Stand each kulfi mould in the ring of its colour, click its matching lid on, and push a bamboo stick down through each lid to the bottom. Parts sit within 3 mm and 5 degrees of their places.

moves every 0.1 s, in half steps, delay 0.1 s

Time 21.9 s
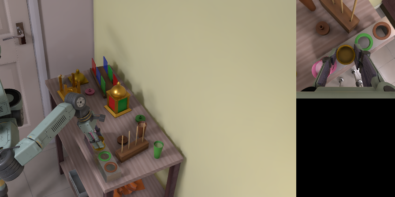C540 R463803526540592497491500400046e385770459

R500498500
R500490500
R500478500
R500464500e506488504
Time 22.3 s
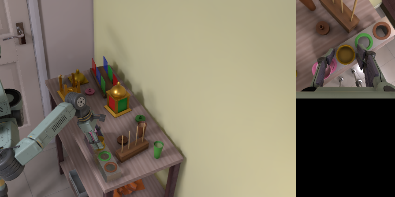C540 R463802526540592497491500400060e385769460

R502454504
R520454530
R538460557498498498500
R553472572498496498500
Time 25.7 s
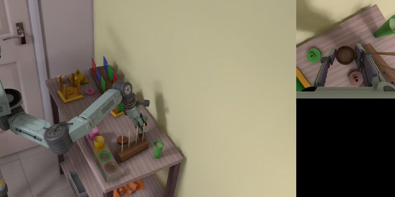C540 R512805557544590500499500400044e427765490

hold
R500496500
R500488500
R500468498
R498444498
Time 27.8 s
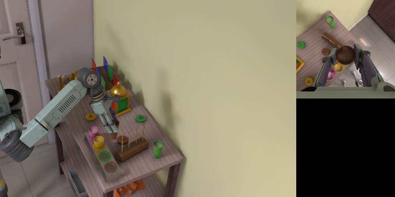C540 R479765507543590490476501403044e390758465

R497584442498508500500
R497590462498506502500
R498578480
R498556494
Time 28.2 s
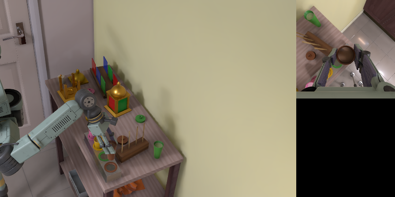C540 R479784496542590487471500404044e384768460

R500532498
R500512500
hold
hold
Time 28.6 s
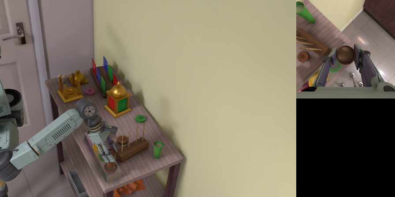C540 R479790496542590487471500404044e383771459

R500508502
R502522502
R502536502
R500544502
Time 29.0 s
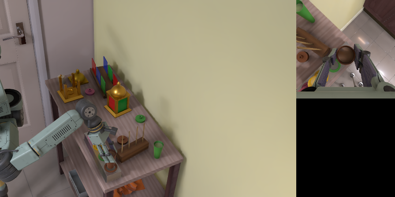C540 R479793496542590487471500404044e383773458

R498542500
R498534500
R500524498
R500518500
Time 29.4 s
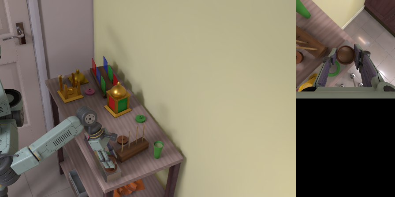C540 R479801496542590487471500404044e382777457

hold
R500502500
hold
hold
R500498500500500498516
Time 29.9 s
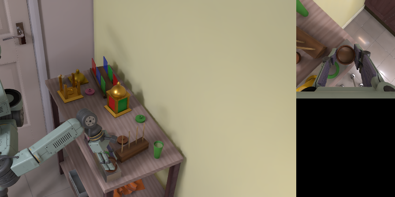C540 R479803496542590487471500404044e382778457

hold
hold
R500498500
R500490500
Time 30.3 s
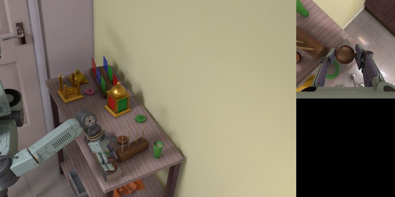C540 R479803496542590487471500404059e381778457

R500480500
R500466500
R506454500
R536452503500496500500
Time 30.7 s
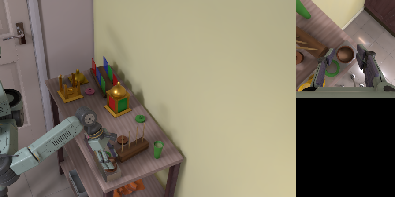C540 R479797496542590487471500404060e382774458

R570460503500492500500
R590474507500486500500
R595484513500480500500
R599490522500476500500
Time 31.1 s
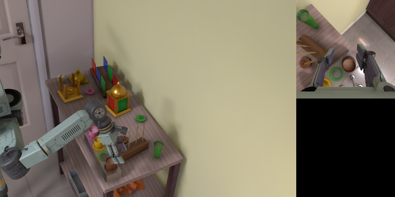C540 R494789497543590491479500402060e397769464

R594494531498476498500
R591496545498476496500
R584500555500476498500
R579502564500474498500
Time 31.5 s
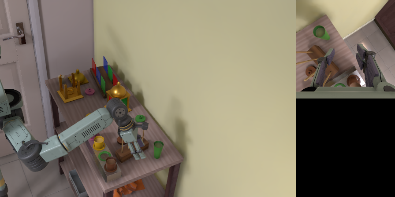C540 R514788505544590499496500400060e413768474

R571506572498476498500
R559510571498482498500
R547516564500486498500
R533522545
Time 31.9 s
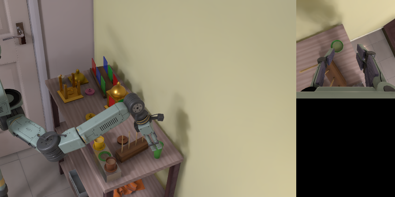C540 R528789520543590506512500401060e425769486

R518524523500498498500
R507514509
hold
hold
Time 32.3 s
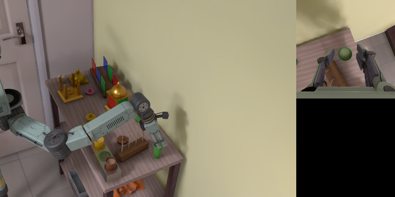C540 R532793525544590507514500401060e427770488

hold
R500512500
R500526500
R500540500e499530490
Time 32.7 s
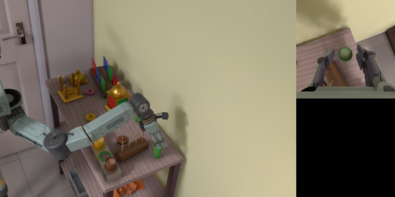C540 R532796525544590507514500401060e427771487

R500546500
R500542500
R500528500
R500512500
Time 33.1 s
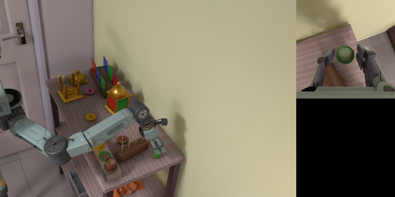C540 R532804525544590507514500401060e427777485

hold
hold
R500500500500498500480
hold
hold
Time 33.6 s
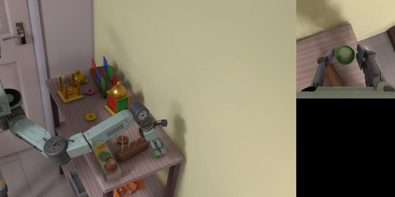C540 R532805525544590507515500401058e426777485

hold
hold
hold
R500498502
R500492502
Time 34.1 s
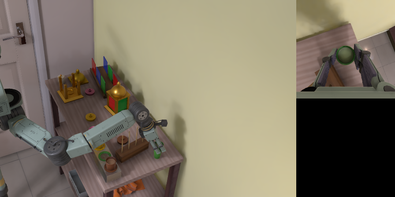C540 R532805525544590507515500401044e426777485

R498482500
R489462491500502500500
R477446480500506500500
R458438467500514500500
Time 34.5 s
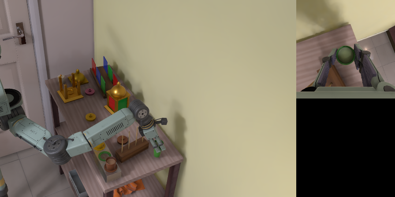C540 R530799524544590506514500401044e425773484

R445440458500522500500
R434444451500528500500
R427448452500530502500
R421452458500534502500
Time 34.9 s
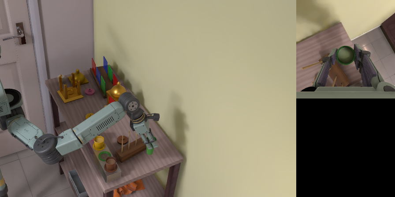C540 R518786514545589499497500400044e415766476

R418456466500534502500
R412460475500532502500
R407464483500532502500
R402472494500534502500
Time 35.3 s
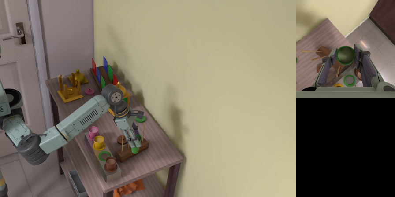C540 R499777508543589488473500404044e402759470

R401484504500534502500
R405506513500534502500e457488485
R413530515502532502500e463502483
R435554513502524502500e473514484
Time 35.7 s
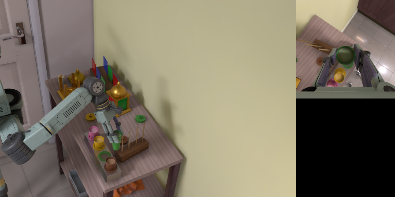C540 R479776509539589477450500414044e392757466

R459566509502516502500e475506488
R482558505500508502500e476490494
R494540502e484492497
R498520500
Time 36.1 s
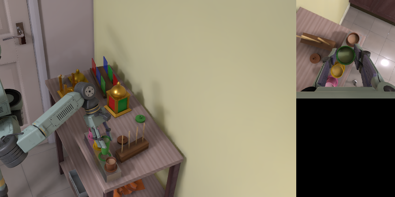C540 R471788510536589473441500419044e387756465

R500506500502500500500
hold
hold
R500510502
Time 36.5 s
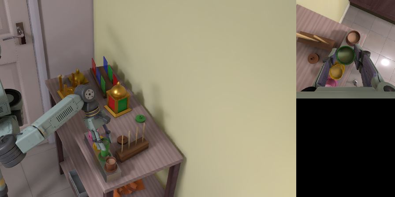C540 R471789510536590474441500419044e387757464

R500524504
R500538502
R498544500
R500542500
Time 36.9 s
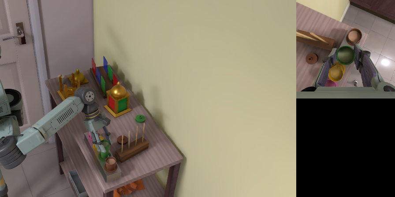C540 R471795511536590474441500419044e387760463

R500534500
R500524500
R498518500
R500510500
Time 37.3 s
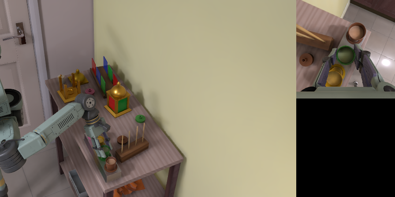C540 R471802511536590474441500419044e387763462

hold
hold
hold
R500500500500502500516
R500498500
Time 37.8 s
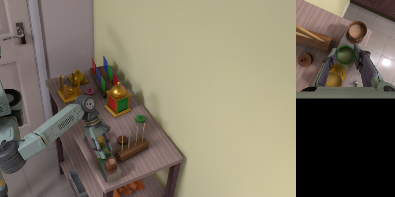C540 R471803511536590474441500419044e387763462

hold
R500498500
R500490500
R500480500
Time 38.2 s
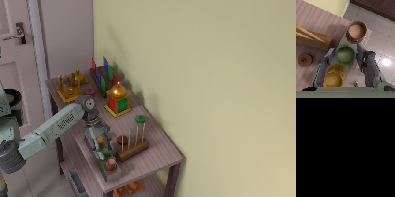C540 R471803511536590474440500420060e387762462

R500464500
R502452506
R516450531500498500500
R534456559500496500500
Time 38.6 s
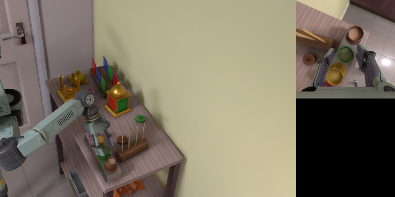C540 R471794512536590474440500420060e390757465

R546476582500494500500
R549496590500494500500
R549510592500492500500
R549516594500490500500
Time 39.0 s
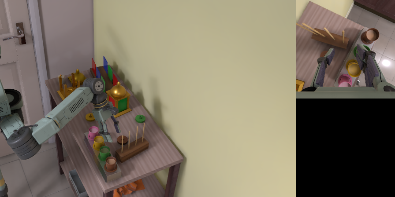C540 R481790530536590475444500417060e406752476

R549520592500490498500
R549520590500492500500
R549522592506492506500
R547524592511490515500
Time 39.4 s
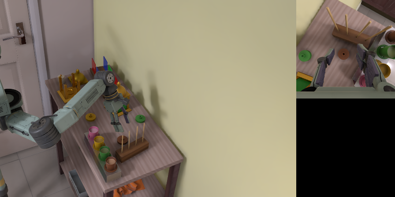C540 R492794550537590478449499414060e422752490

R545526588514490523500
R542528583516490527500
R542530583516492529500
R542530581516492529500
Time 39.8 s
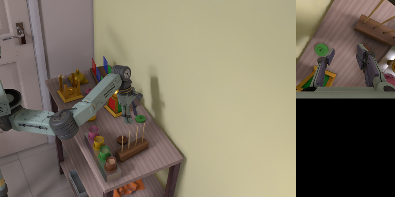C540 R501800569520597489455499411060e436758508

R540534579514494527500
R535538571512496523500
R526536550509498515500
R514528525
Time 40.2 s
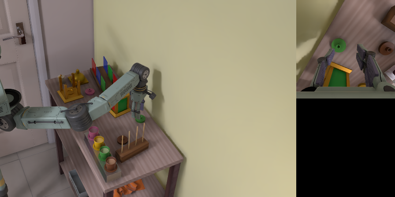C540 R509807585501600499459499409060e445765526

R505516508
R502506502
hold
hold
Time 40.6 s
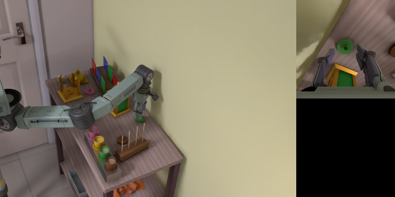C540 R510810587500600500459500409060e445767527

hold
hold
R500514500500498500471
R500528500
R500534498
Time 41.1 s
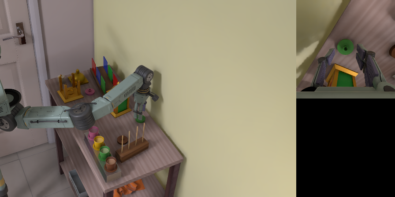C540 R510813587500600500459500409053e445768526

R500528500
R500516500
hold
R500500500
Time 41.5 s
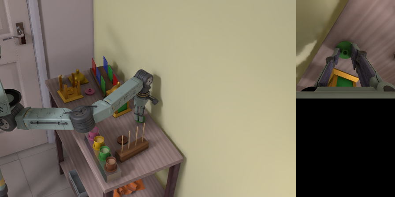C540 R510817587500600500459500409031e446770525

hold
R500500500500500500469
hold
hold
hold
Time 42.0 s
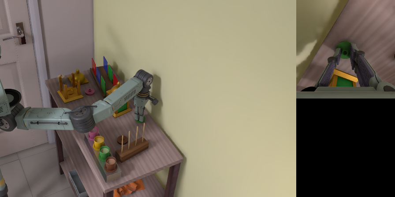C540 R510817587500600500459500409017e446770525

hold
hold
hold
R500494502
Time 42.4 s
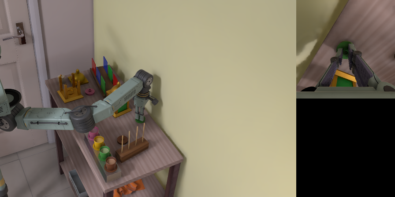C540 R510817587500600500459500409014e446770525

R498486500
R489468491
R473452480498500498500e488482471
R453446464497498492500
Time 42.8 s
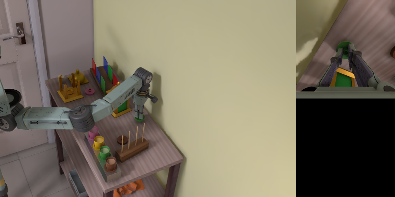C540 R508811585501600499459500409014e444767523

R436448451495498488500
R428454440493496487500
R429460436493496487500
R431464432493496487500
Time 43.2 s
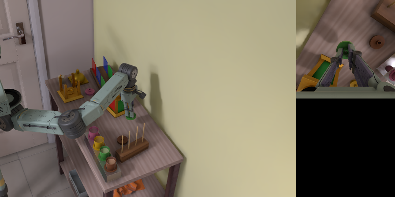C540 R493801573513599495462500408014e435760504

R431464426493496487500
R438466421495494492500
R444470417498494496500
R453472410502496504500
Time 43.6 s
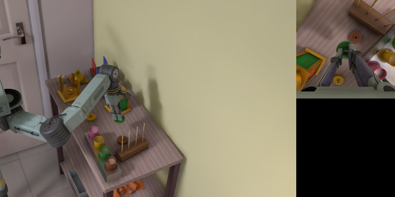C540 R480793556521597493465500406014e420756486

R461472407503496512500e446514442
R469476403503494516500e450514450
R476480398505494516500e437492457
R482484396505496518500e439488463
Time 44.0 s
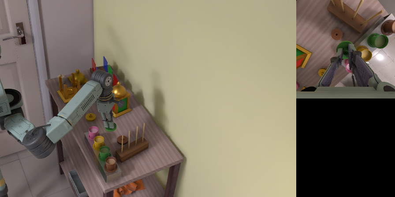C540 R473788536512599496469500405014e407757475

R488488397505496516500e452498470
R493502405503496514500e454492476
R495514415503498512500e461494481
R497522442501500508500
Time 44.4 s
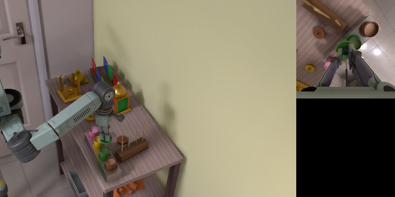C540 R470788515501600500471500404014e397756469

R500528470
R501520490
hold
hold
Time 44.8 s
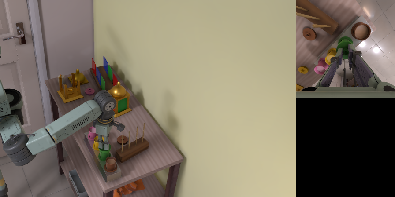C540 R470792511500600500471500404014e396758468

hold
R502508502
R502516502
R500520500
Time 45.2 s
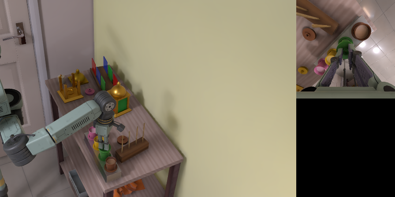C540 R471793511500600500471500404014e396759467

R500520500
R500520500
R500520500
R500524500
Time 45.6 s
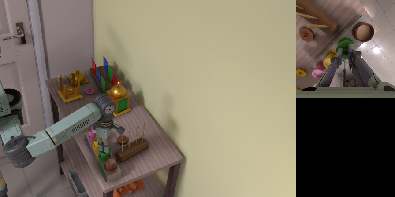C540 R470796511500600500471500404014e396760467

R500530498
hold
R502530500
hold
